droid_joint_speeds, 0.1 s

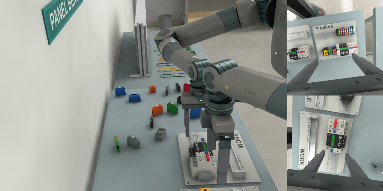R joints 69 24 -91 125 -112 93 20, 422 -46 118, 0 0 -100, 98 -17 0, 76. L joints 96 56 -100 127 89 -84 60, 483 276 247, 0 0 -100, 17 98 0, 128. Torso joints 855. Base. Camera 766 928 834, -13 -87 -47, -98 18 -6

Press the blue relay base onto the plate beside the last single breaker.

[0.02, 0.56, 0.03, 0.06, 0.02, -0.15, -0.47, 0.41, 0.00, -0.01, 0.00, 0.00, 0.00, 0.00, 0.01, 0.00, 0.000, 0.000, 0.000, 0.00]
